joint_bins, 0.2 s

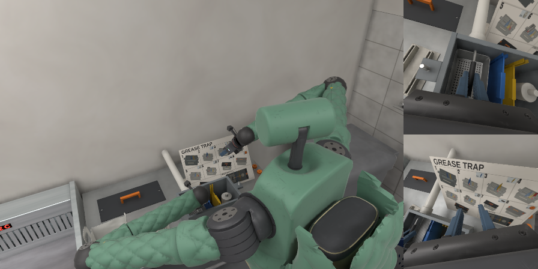R joints 104 63 -121 137 38 -59 -99, 647 -240 287, 63 13 -77, 20 -98 -1, 35. L joints 61 43 -94 134 22 -79 -98, 578 42 152, 57 -19 -80, -27 -96 3, 12. Torso joints 834. Base. Camera -331 631 1304, 66 -49 -56, -63 -78 -6

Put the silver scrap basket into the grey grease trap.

128 128 128 128 128 128 128 80 128 128 128 127 128 128 128 93 128 128 128 128
